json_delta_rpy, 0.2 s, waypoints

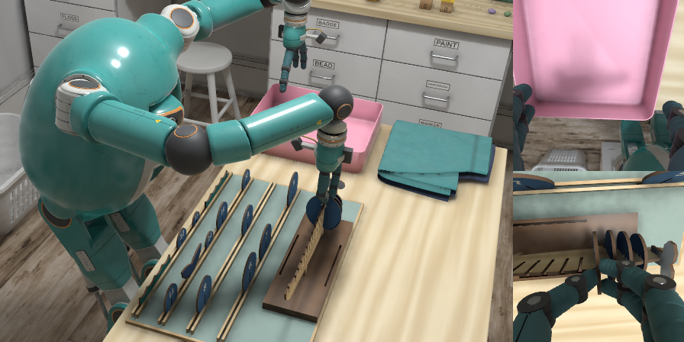R 585 -141 145, 0 7 -100, 0 100 7, 0, tips 0 -8 144, 12 7 146, -12 7 146. L 372 287 189, 1 0 -100, 0 -100 0, 126, tips 0 75 145, 12 -74 147, -12 -74 147. Base. Camera 830 -1384 1062, -25 78 -57, 94 33 4

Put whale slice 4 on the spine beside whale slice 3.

{"right": {"position": {"x": -0.3, "y": -0.1, "z": -2.9}, "rotation": {"roll": -0.3, "pitch": 0.4, "yaw": 0.1}, "thumb": {"thumb_x": 0.0, "thumb_y": -1.0, "thumb_z": 0.0}, "index": {"index_x": 0.0, "index_y": -1.0, "index_z": 0.0}, "middle": {"middle_x": 0.0, "middle_y": -1.0, "middle_z": 0.0}}, "left": {"position": {"x": -0.5, "y": 0.1, "z": 0.1}, "rotation": {"roll": -0.1, "pitch": 0.3, "yaw": 0.1}}, "base": {"forward": -0.2, "left": -0.1, "turn_left": 0.0}}
